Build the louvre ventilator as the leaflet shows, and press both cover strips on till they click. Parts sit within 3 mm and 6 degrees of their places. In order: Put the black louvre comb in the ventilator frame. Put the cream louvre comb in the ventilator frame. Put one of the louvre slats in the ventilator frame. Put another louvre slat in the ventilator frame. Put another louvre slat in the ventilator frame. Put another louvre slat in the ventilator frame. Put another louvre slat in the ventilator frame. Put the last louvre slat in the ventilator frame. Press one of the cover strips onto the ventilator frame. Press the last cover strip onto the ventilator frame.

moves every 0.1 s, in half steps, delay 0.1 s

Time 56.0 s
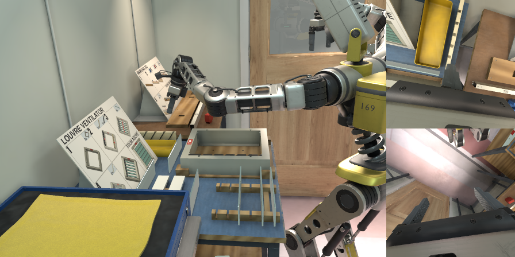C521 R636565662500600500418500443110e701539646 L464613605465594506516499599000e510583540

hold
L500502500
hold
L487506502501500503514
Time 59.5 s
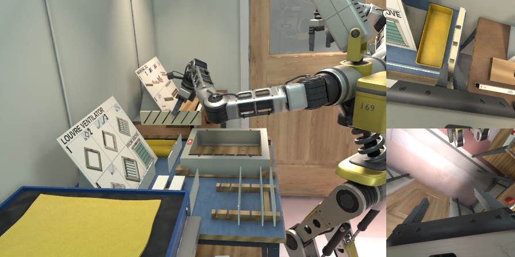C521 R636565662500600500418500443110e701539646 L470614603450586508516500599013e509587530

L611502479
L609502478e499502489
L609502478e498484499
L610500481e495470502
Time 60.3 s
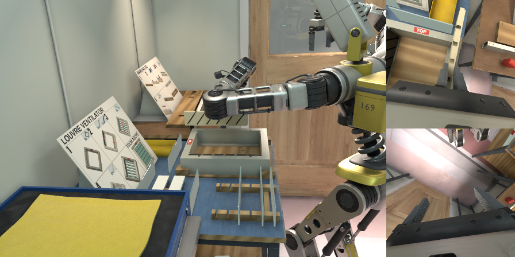C521 R636565662500600500418500443110e701539646 L517614593450586508516500599013e508581528

L538522494e500480513
hold
hold
L500498500
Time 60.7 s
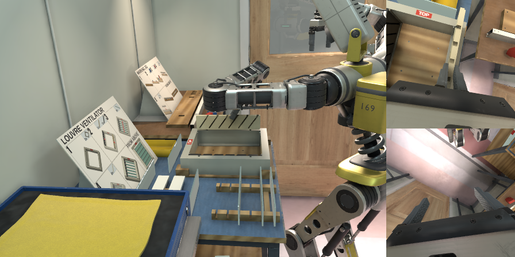C521 R636566662500600500418500443110e701539646 L526618591451587508516500599013e508577531

hold
hold
L500508500
L501516498e500494500
L501516498e500490500
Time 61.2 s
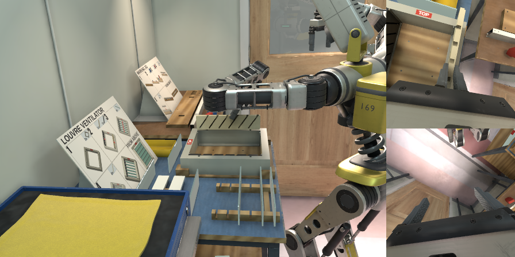C521 R636565662500600500418500443110e701539646 L526618591451587508516500599013e508578531

L500510500e500492500
L500508500e499496502
L502508501e501492498
L502508501e499490497
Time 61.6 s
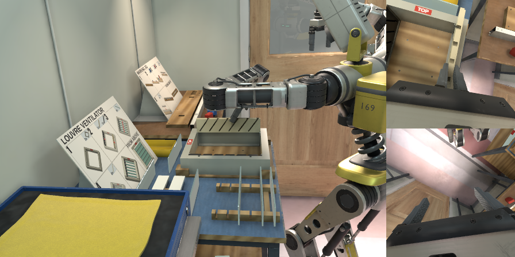C521 R636565662500600500418500443110e701539646 L526621591451587507515500599013e508576531

L500506500e502490501
L500504500
hold
hold
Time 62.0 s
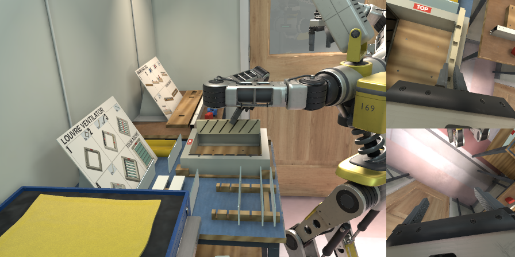C521 R636566662500600500418500443110e701539646 L526623591451587508515500599013e508575531

hold
L500512500
L500528500
L500536500
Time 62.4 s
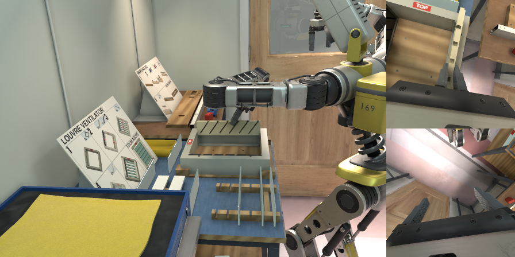C521 R636565662500600500418500443110e700539646 L526625591451587508515500599013e508575531

L503532499
L503518499
hold
hold
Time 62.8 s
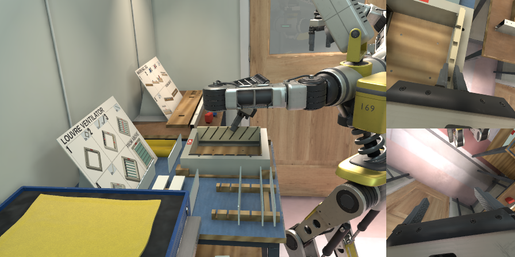C521 R636565662500600500418500443110e700539646 L527630591451587508515500599013e508578531

L500500500500500500515
L500500500500500500509
hold
hold
hold
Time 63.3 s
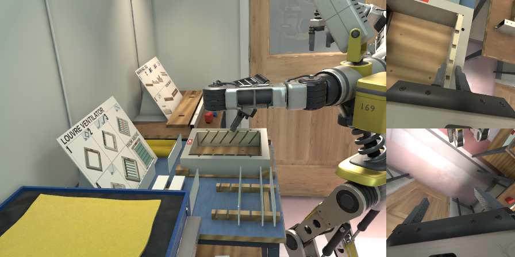C521 R636565662500600500418500443110e701539646 L527630591451587508515500599022e508578531

hold
L500480500
L500458500
L500442500e502464501
L500436500e503450499
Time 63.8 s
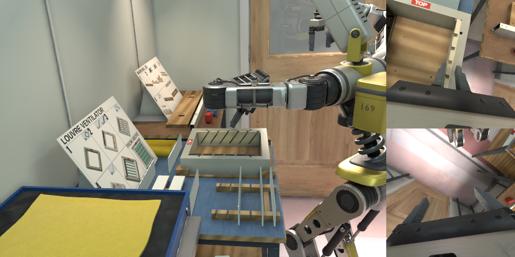C521 R636565662500600500418500443110e700539646 L527624591451587508515500599022e508576531

L500442500e504450499
L500456500e506456500
L500476500
hold
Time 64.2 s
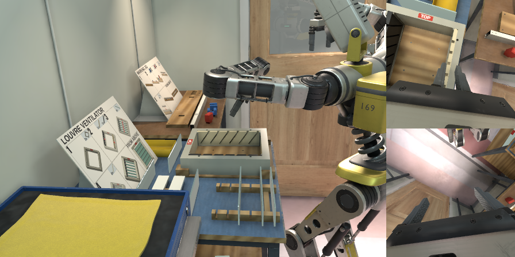C521 R636565662500600500418500443110e701539646 L527613591451587508516500599022e509566530

hold
hold
L500498500 B500500502
B500500510
B500500521
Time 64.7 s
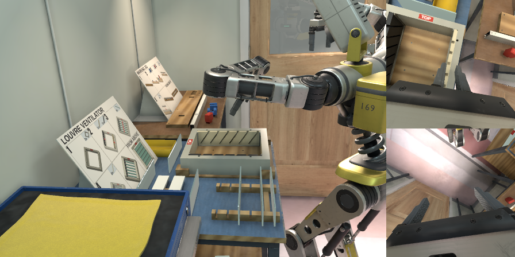C521 R636565662500600500418500443110e700539646 L527613591451587508515500599022e509565530

R498500499 L498500499 B500500532
B500500541
R498500499 L499500497 B500500550
B500500559
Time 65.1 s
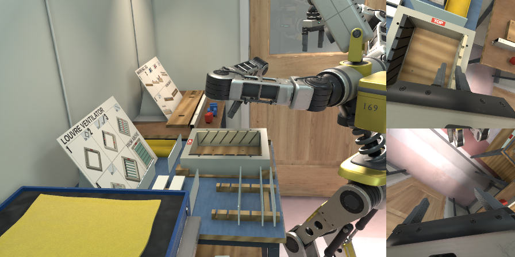C521 R626566661500600500423500436110e691539651 L523613581450587503507500600022e511565519

R498500499 L499500497500498500500 B500500566
B500500572
B500500576
B500500579
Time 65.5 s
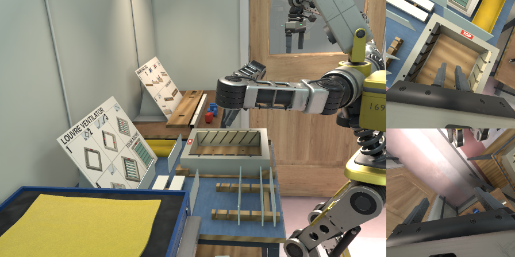C521 R603566657500600500437500422110e670539660 L518613558451587493486500599022e518565495

B500500580
B500500580
B500500578
B500500574
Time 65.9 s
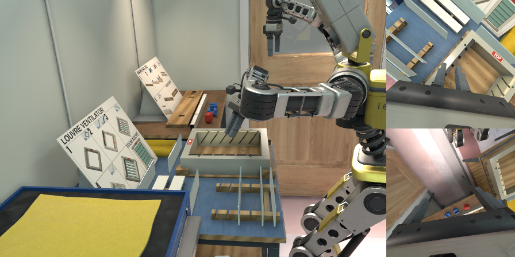C521 R577566647500600500458500409110e641539665 L518613530454587482463500593022e534565469

B500500569
B500500563
B500500556
L499500502 B500500548
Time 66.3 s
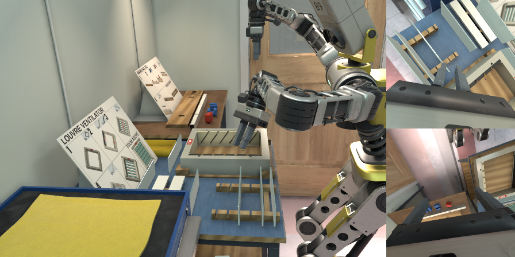C521 R558566632500600500477500403110e616539664 L524613506458587473445500583022e552565449

B500500538
B500500528
R501500503 B500500517
L499500502
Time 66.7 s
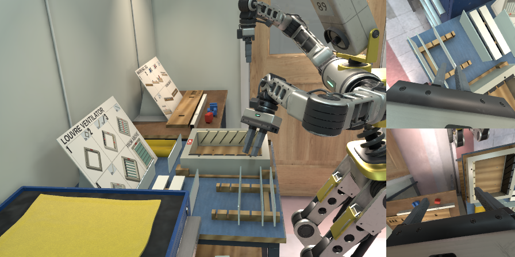C521 R548566622500600500489500401110e602539660 L530613493462587468435500576022e564565440

hold
hold
hold
L502500501500498500503
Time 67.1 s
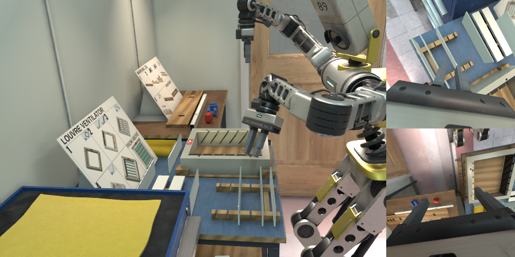C521 R547566622500600500490500400110e601539660 L530613492462587467434500575022e565565439

L506502500505492498500
L515506501513484494500
L522508499516476491500
L523508500518472489506
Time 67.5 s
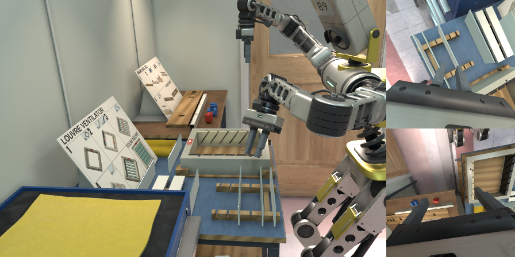C521 R547566622500600500490500400110e601539660 L532613492466589469430498571025e565566439

L523508500521472488500
L525508500521472488503
L525508502518472489500
L523508501518472489503
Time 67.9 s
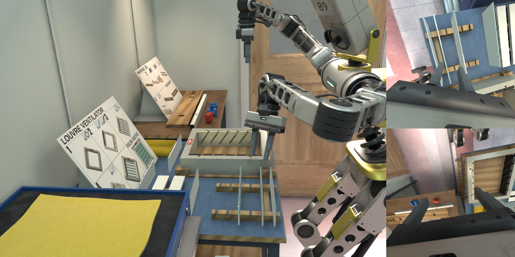C521 R547565622500600500490500400110e601539660 L537615492479595477416495554034e568567436

L523508501519472488500
L525506502521472488503
L525506502520472490500
L522508503518472489500
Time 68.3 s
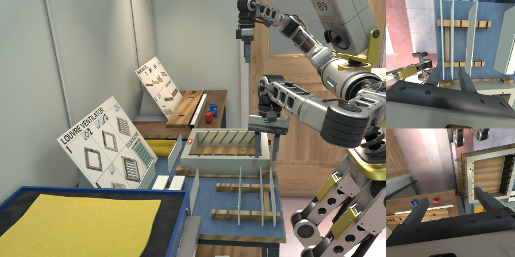C521 R547566622500600500490500400110e601539660 L542617493491599488406496535040e572569432

L518506502516476491500
L515504501513480492500
L510502501
L504500501503496499503
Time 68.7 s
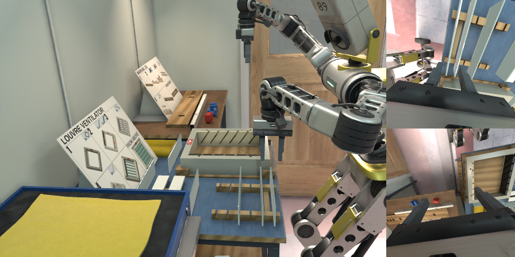C521 R547566622500600500490500400110e601539660 L546618493499600499401500517040e577571429

hold
hold
hold
L496520475500502500471
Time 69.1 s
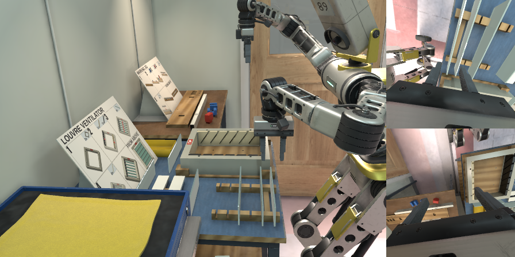C521 R547566622500600500490500400110e601539660 L547618493500600500401500515043e577571429

L491540452
L491554440501500498500
L490558444
L493554464
